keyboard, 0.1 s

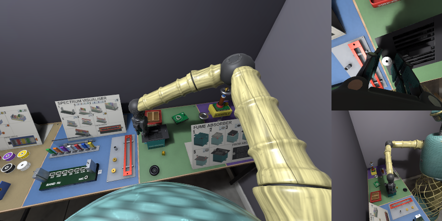R -153 708 488, 0 100 -1, 90 -1 -43, 36. Base. Head 6 46. Camera 843, 0 72 70, 100 0 0

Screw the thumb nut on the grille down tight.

> q11
